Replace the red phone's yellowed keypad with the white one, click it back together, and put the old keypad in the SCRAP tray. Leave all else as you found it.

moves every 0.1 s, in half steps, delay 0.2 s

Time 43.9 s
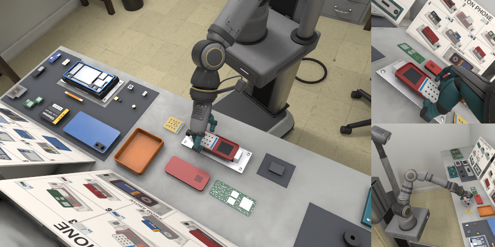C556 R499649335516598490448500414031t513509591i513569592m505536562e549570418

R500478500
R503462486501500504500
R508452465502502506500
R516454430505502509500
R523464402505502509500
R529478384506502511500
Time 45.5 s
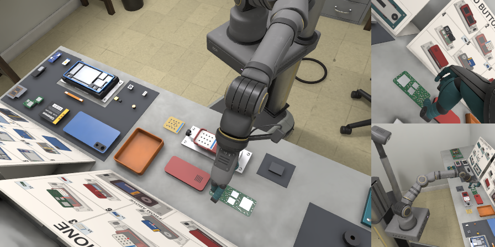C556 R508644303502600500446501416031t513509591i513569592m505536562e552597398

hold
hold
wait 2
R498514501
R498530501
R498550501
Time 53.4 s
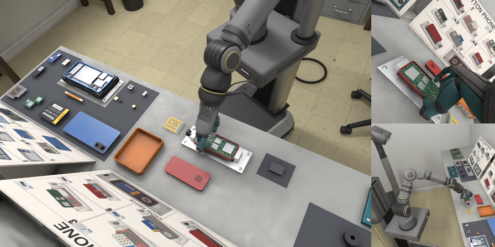C556 R500648335502600499449500414030t513510591i513568592m505537557e556573416

hold
Rm500500502
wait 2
R498490501
R496480500
R487464488
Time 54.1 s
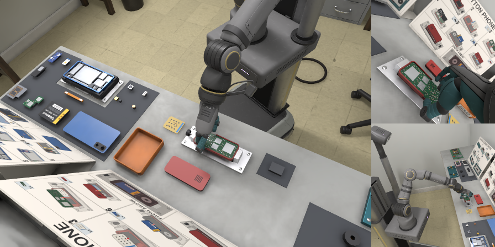C556 R500648335502600499449500414031t513510591i513569591m505537562e557573416

R473456474
R455460453501502502500
R439470435
R435484428
R435494430501500502500
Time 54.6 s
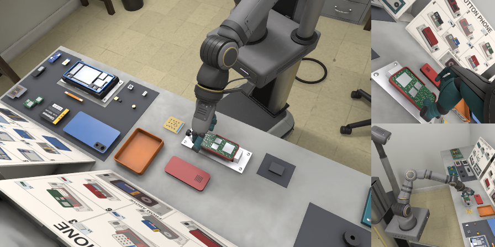C556 R496641331502600499448500414031t513510591i513569591m505537562e554576412

R444502442501500502500
R455506453
R466508468
R480510480
hold
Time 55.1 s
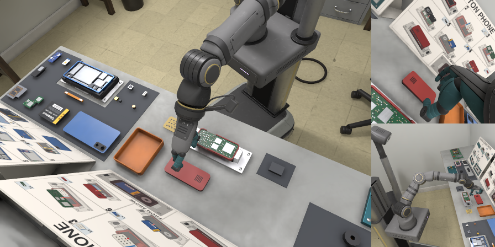C556 R486640319501600500448501415031t513510591i513569591m505537562e546586402

hold
hold
R496500501501502502500
hold
hold
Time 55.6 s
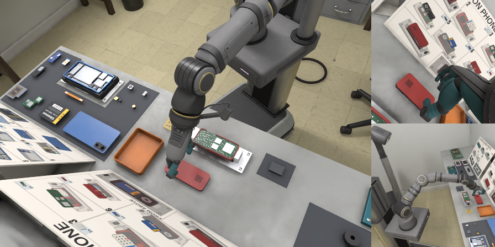C556 R484642317501600500448500415031t513510591i513569591m505537562e544588401

R498498501500500500500
hold
hold
Rt501499503i500502504m500500504
R499500503t503494509i501508511m499501518
Rt500487513i503515513m498519536
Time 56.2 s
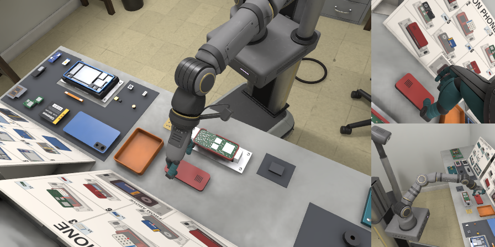C556 R484642317500600500447500415032t513509591i513570592m505537563e544588401

Rt498483509i504514508m498547537
Rt499487504i504510502m499546524
Rt499492500m500531509
Rm500516500
hold
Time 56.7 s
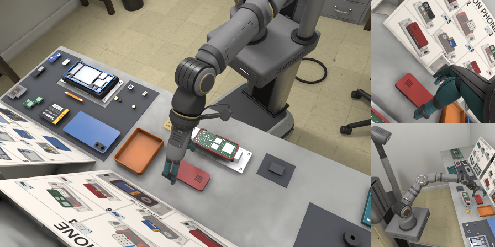C556 R484642317500600500447500415081t513490604i517589604m503583606e544588401

Rt500506501i500498501m500500499
R498506501t500512501i500492501m500491500
R498514501t500515501i500488501m500488500
R499522503t500508500i500488500m500488500
R499526503t500505500i501496500m500495500
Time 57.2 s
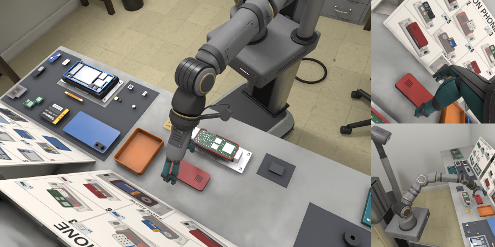C556 R484643317500600500447500415068t513500605i517581606m503580605e544588401

R499528503i501496500m500496500
R498528501t500506500m500499500
R498530501t500501500i500499500m500499500
R498530501i500499500
R499526503
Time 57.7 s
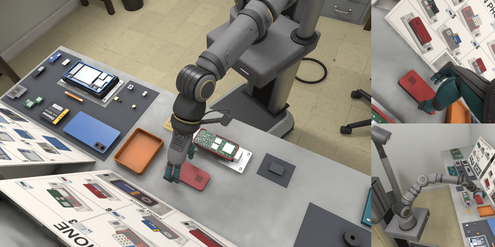C556 R484648317500600500447500415054t513507605i518574605m503573605e545589400

R499522503
R499514503
hold
hold
Rt500502500i500498500m500498500
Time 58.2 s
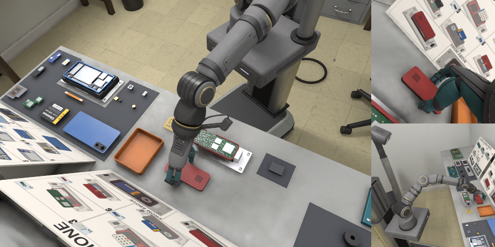C556 R484652317500600500447500415055t513506605i518573605m503573605e545590400

Rt500505500i500495500m500495500
Rm500495500
Rt500504500i500495500m500495500
Rt500504500i500495500m500495500
Rt500499500i500498500m500499500
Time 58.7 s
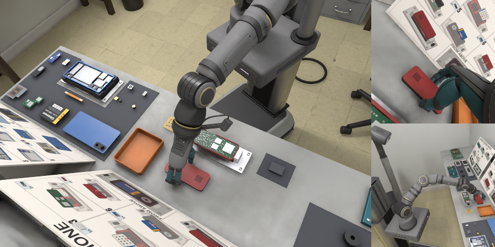C556 R484652317500600500447500415047t513510605i518569605m503569605e545590400

Rt500504500
Rt500506500i500498500
Rt500507500m500499500
Ri500497499m500497499
R498500501
Rt500505499
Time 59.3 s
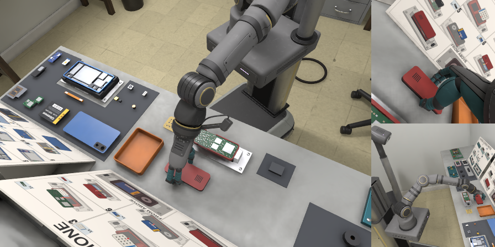C556 R484652317500600500447500415045t513511605i518568605m503568605e545590400

hold
hold
R498494501
R499486503
R501470502
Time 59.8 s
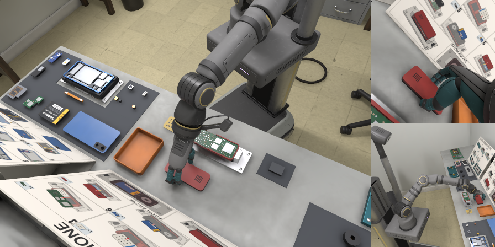C556 R484652317500600500447500415045t513510604i518567605m503568605e545590400

R505452507
R520432518
R535420532
R557430549
R568448562
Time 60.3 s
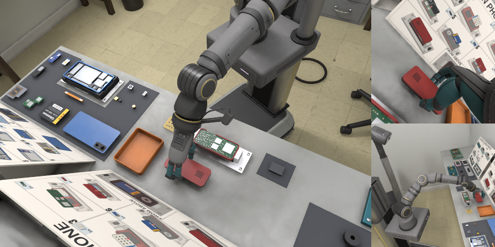C556 R487642319500600500447500415045t513510604i518567605m503568605e547586402

R574474566
R569490564
R559504555
R546510543
R530516529502498499500
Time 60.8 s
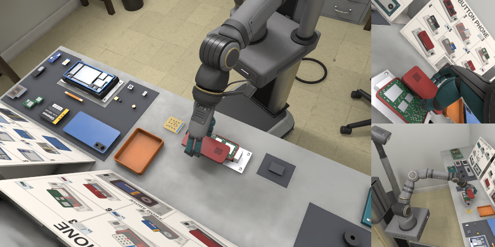C556 R499638330500600499447499415045t513510604i518567605m503568605e558576414

R518516519
R508512510
hold
hold
hold
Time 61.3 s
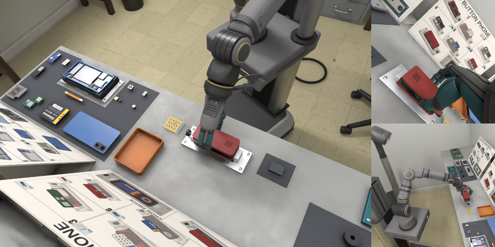C556 R503640333500600500448500414045t513510604i518567605m503568605e561574417

hold
R496502501
R496504501500502500500
R496508501
R496510501
R498510501
R498510501
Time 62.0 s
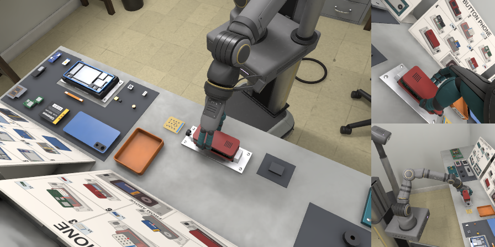C556 R503641333500600500448500415045t513510604i518567605m503568605e561575417

R498510501
hold
hold
R499502503
hold
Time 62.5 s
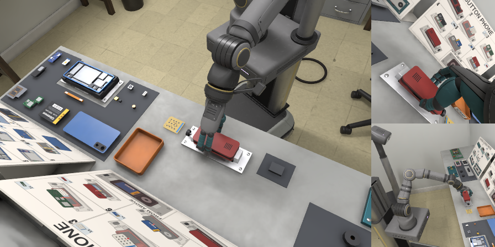C556 R503643333500600500447500415045t513510604i518567605m503568605e561575416

hold
hold
Rt501504500m500499500
Rt500501500i500499500
Rt500499500i500501500m500501500
Rt500499500m500501500
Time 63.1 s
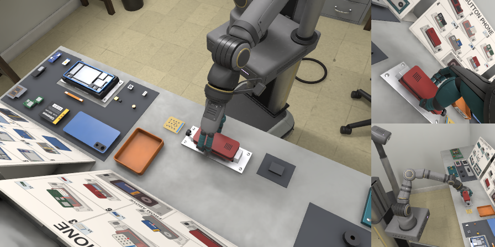C556 R503643333500600500447500415045t513510604i518568605m503568605e561575416

Rt500498500i500502500m500502500
Rt500497500i500503500m500503500
Rt500496500i500504500m500504500
Rm500503500
hold
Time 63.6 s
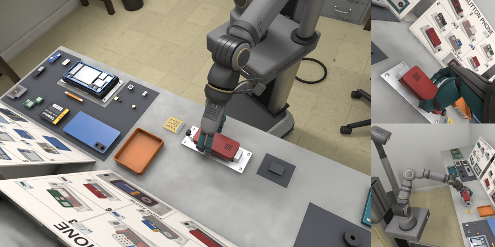C556 R503643333500600500447500415052t513507604i518571605m503571605e561575416

Rt499500500
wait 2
R498494501
R498488501
R500482500
R504480499t500503500i499496500m500497500
R504482499500498500500t500509500i499490500m500492500
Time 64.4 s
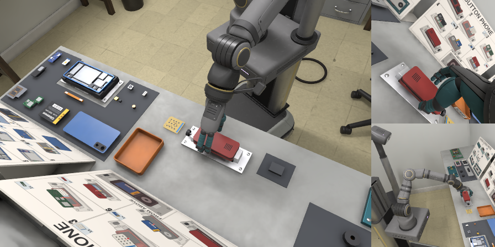C556 R503642333500600500447500415055t512506604i518573605m503573605e561575416

R504486499t500512500i500487500m500488500
R500490500t500512500i500488500m500488500
Rt500501500i500500501m500498500
Rt500504500i500498500m500499500
Rt500501500m500498500
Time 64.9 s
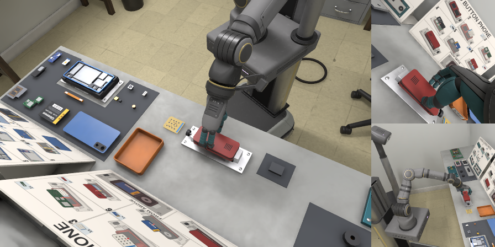C556 R504640333500600500448500414030t513518605i518560605m503560605e561574417

R498500501t500504500i500495500m500495500
R498502501t500501500i500499500m500499500
R498504501t501506499i500497500m500499500
R498504501t500501500i500499500
R498506501t500504499i500497499m500498499
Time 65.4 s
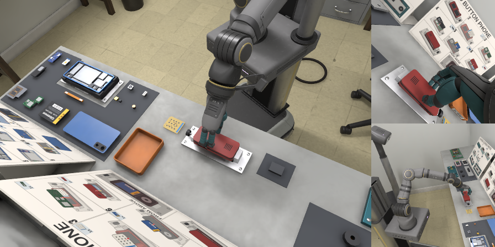C556 R504640333500600500448500414024t513522604i518557605m503559605e561575417

R498506501t500500501i500499500m500498500
R498508501t500503500i500498500m500499500
R498510501t500504499i500498500m500499500
R499512503t500499500i500501500
R499514503
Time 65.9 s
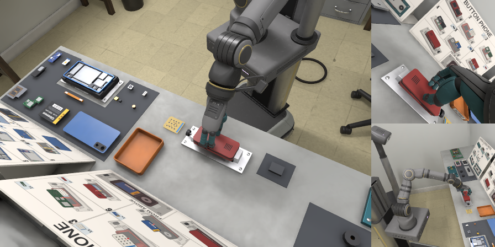C556 R504641333500600500448500414020t513524604i518555605m503557605e561575417

R499516503t500497501
R499520503t500496501i500502501
R498524501i500503501m500500501
R498528501t500495501
Rt499494501
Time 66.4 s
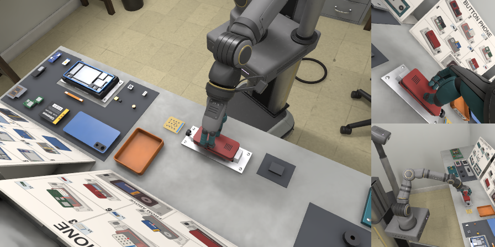C556 R504641333500600499448500414019t513525604i518555605m503556605e561575417

R499528503502500499500i500504501m500501501
R499528503t499494501
Rt499493502i500505501
hold
Ri500506501m500502501
Rt499492501
R499530503t499491501
R498532501t499491502i500506502
R499532503t499491502
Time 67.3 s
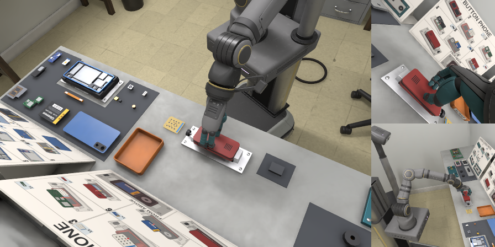C556 R504641333500600499448499415019t513524604i518555605m504556605e561575416

Rt499494501i500504501
Rt500503500i500499500m500499500
hold
Ri500498500
Rt500504500
Rt500503500i500498500
Rt500502500i500499500
Rt500501500
R501522502t499497500i499503500m500504500
R497512503502500499500t499491501i500509501m500510501
R487494511499500496500t499486501i500514501m500514501
R468476523496500491500t500484501i500515501m500513501
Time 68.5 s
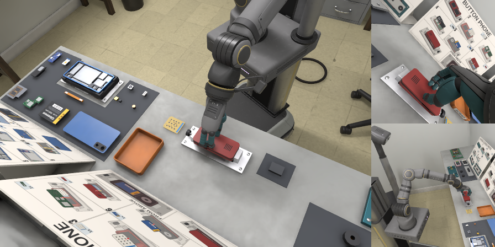C556 R503642333500600499448499415020t513524604i518556605m504556605e561575416

R440470544493500488500t499483500i500516500m500512500
R416468561490500485500t500493500i499507500m500506500
R402476573489500483500t500499500i500501500m500501500
R398488577489500481500i500498500m500498500
R405498570489502481500
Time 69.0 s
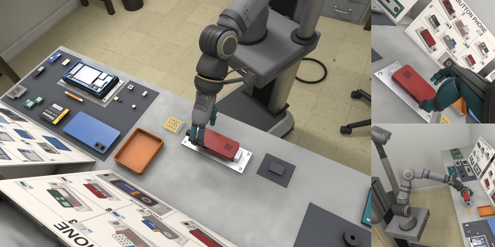C556 R495638339507600496448500415053t513507604i518573606m504572605e552569421

R415506564489502481500
R431514549487502482500i500499500
R446522539487500483500e447500501
R465524526489500483500
R478522517490500485500
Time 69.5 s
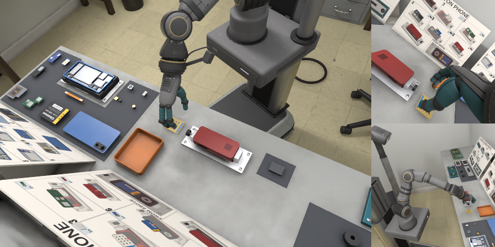C556 R479639351520597488447500415049t513508605i518570605m504570605e540566423

R488516509
hold
hold
hold
hold
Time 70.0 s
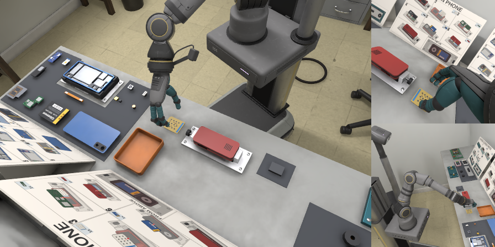C556 R476642353526595484447500415049t513508605i518570605m504570605e536567423

hold
hold
hold
R500502500
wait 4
Ri500501500m500499500
Rt500496501i499506501m500491498
Rt500489500i497513500m500474482
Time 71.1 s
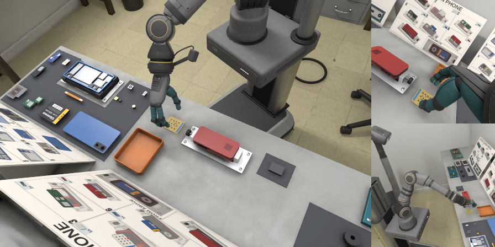C556 R477642353526595484447500415049t513508605i518570605m504570605e536567422

Rt500484499i496516498m501469467
Rt500485498i496512497m502478463
Rm501491478
hold
Ri500501500m500500495
